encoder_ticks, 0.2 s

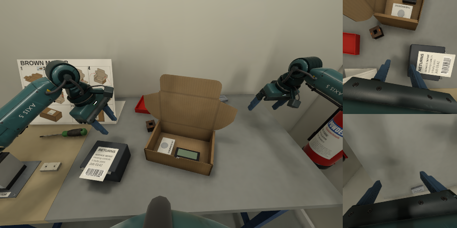R joints 70 59 -63 73 -102 79 9, 574 -433 970, 28 6 -96, -4 100 5, 104. L joints 57 41 -45 100 -105 100 -64, 491 191 990, 9 -25 -96, -93 33 -17, 50. Torso joints 418. Base. Head -4 41. Camera 113 -6 1354, 75 -5 -66, -7 -100 0
2845,2716,1330,2878,884,2951,2152,104,2702,2518,1536,3185,855,3189,1319,50,418,0,0,2048,2003,2514

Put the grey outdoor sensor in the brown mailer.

2803,2675,1335,2808,824,2783,2143,104,2701,2518,1536,3185,856,3189,1319,50,418,0,0,2048,2002,2514
